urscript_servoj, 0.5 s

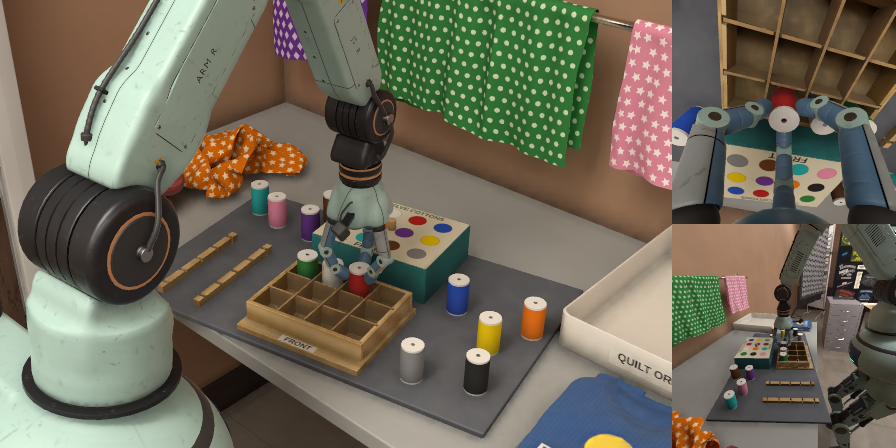R joints -5 30 117 -2 25 -77, 419 38 861, 1 0 -100, 10 99 0, 27, tips 0 -22 146, 19 11 146, -18 10 146. Torso joints 286. Base. Camera -447 -712 1603, 64 59 -50, 68 -74 0
servoj([-0.0881, 0.5245, 2.0432, -0.0333, 0.4426, -1.3504])
rq_move(207)
set_thumb([0.000, -0.022, 0.146])
set_index([0.019, 0.011, 0.146])
set_middle([-0.018, 0.010, 0.146])
set_torso([0.286])
set_base([0.000, 0.000, 0.0000])

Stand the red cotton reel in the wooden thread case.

servoj([-0.0872, 0.5411, 2.0430, -0.0343, 0.4247, -1.3503])
rq_move(204)
set_thumb([0.000, -0.024, 0.146])
set_index([0.021, 0.012, 0.146])
set_middle([-0.020, 0.012, 0.146])
